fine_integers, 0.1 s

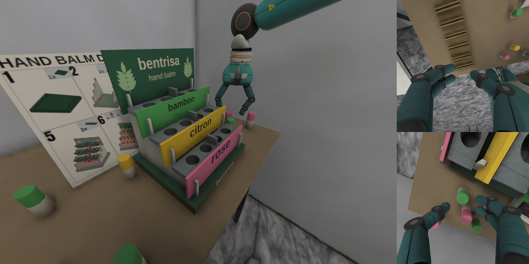R 494 -357 105, 0 0 -100, 66 75 0, 48, tips 0 -33 146, 12 32 147, -12 32 147. L 270 399 342, 0 1 -100, 3 -100 -1, 26, tips 0 22 145, 12 -21 146, -12 -21 147. Base. Head -30 33. Camera 185 -44 293, 73 -42 -55, -50 -87 0
49438,-35748,10483,11102,29357,5,4754,0,-3287,14572,1151,3185,14693,-1152,3168,14690,26985,39904,34174,-31319,-471,1,2610,0,2198,14513,1152,-2127,14628,-1151,-2118,14657,0,0,0,-5219,5802

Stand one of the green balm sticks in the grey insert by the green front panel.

49386,-35719,10150,11064,29369,0,4480,0,-3046,14572,1152,2891,14690,-1152,2873,14687,26992,39910,34153,-31321,-471,11,2631,0,2208,14511,1151,-2121,14630,-1151,-2200,14649,-1,3,0,-5211,5802
